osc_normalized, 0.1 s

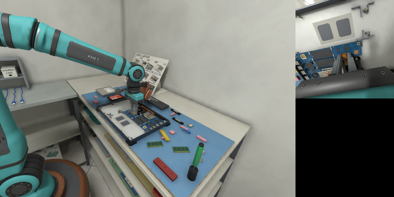R 587 -12 41, 0 0 -100, -20 98 0, 16. Camera 328 -593 431, 46 78 -43, 87 -49 5

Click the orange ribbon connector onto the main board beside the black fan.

[0.015, -0.069, 0.031, 0.000, 0.001, 0.041, 0.71]
